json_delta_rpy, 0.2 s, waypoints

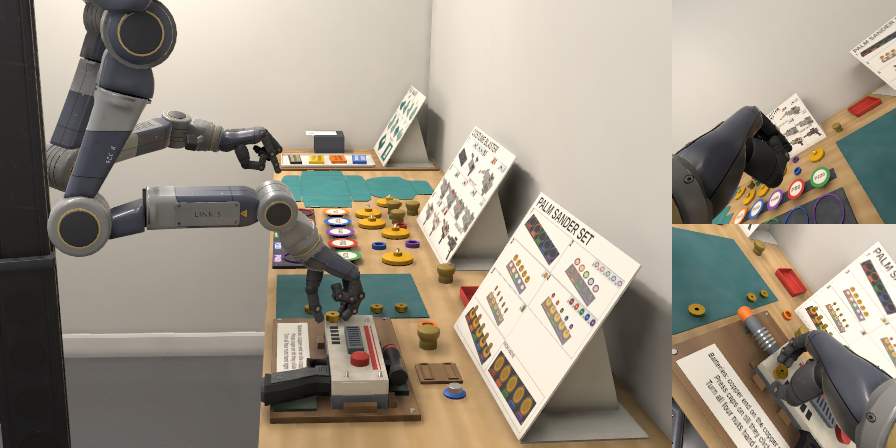R 388 -199 63, -1 0 -100, 99 15 -1, 31, tips 15 24 124, 24 70 125, 7 69 125, -10 41 62, -21 40 56. L 408 277 220, 62 -16 -76, -74 20 -65, 0, tips 21 -44 80, 17 -48 124, 6 -44 74, -10 -40 66, -22 -39 59. Base. Camera -38 -1517 614, 30 91 -27, 95 -31 1

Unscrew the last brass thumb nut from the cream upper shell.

{"right": {"position": {"x": 1.2, "y": 1.1, "z": 0.6}, "rotation": {"roll": -0.1, "pitch": -0.5, "yaw": -19.5}, "thumb": {"thumb_x": -0.2, "thumb_y": 0.0, "thumb_z": 0.0}, "index": {"index_x": -0.1, "index_y": -0.2, "index_z": 0.0}, "middle": {"middle_x": 0.0, "middle_y": 0.8, "middle_z": 0.1}, "ring": {"ring_x": -0.1, "ring_y": -0.1, "ring_z": 1.2}, "little": {"little_x": 0.0, "little_y": 0.0, "little_z": 2.0}}, "left": {"position": {"x": 0.1, "y": -0.1, "z": -0.1}, "thumb": {"thumb_x": -0.4, "thumb_y": 0.1, "thumb_z": 0.5}, "index": {"index_x": 0.0, "index_y": -0.5, "index_z": 0.3}, "middle": {"middle_x": 0.2, "middle_y": 0.0, "middle_z": 0.2}, "ring": {"ring_x": 0.0, "ring_y": 0.0, "ring_z": -0.1}, "little": {"little_x": 0.0, "little_y": -0.1, "little_z": 0.3}}, "base": {"forward": -0.2, "left": 0.0, "turn_left": 0.0}}
